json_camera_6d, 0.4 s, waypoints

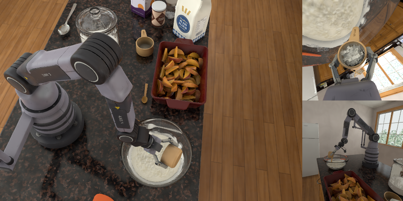R 62 182 873, 65 49 58, 48 -86 18, 67. Camera 973, 3 -53 -85
{"arm": {"position": [0.062, 0.182, 0.873], "rotation": [-0.588, -0.166, 0.792, 0.484, -0.856, 0.180], "gripper": 0.067}}

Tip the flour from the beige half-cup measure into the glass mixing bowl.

{"arm": {"position": [0.064, 0.180, 0.871], "rotation": [-0.293, 0.069, 0.953, 0.254, -0.956, 0.148], "gripper": 0.057}}
